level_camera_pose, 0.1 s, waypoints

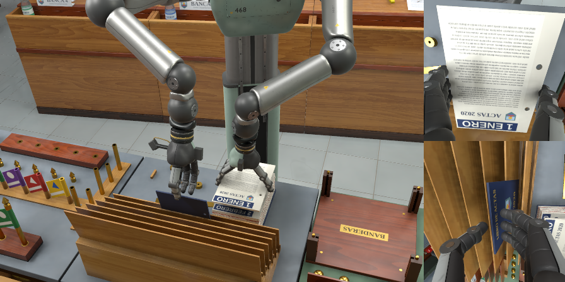R -140 907 933, -11 95 -30, 31 32 90, 21, tips 0 -21 145, 23 19 146, 0 18 146, -23 18 146. L 38 1047 1098, -3 100 3, 94 4 -34, 126, tips 0 83 140, 23 -80 143, 0 -80 143, -23 -79 143. Base. Camera 1165, -4 62 78, 100 6 0
R465727483489595470531532590021t500500500i500500500m500500500r500500500 L510762525497600503594504466126t500500500i500500500m500500500r500500500 B500500500

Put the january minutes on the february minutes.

R465729483490595470532531589021 L509764525496600503594504466126t500480508i500510504m500511504r500509504
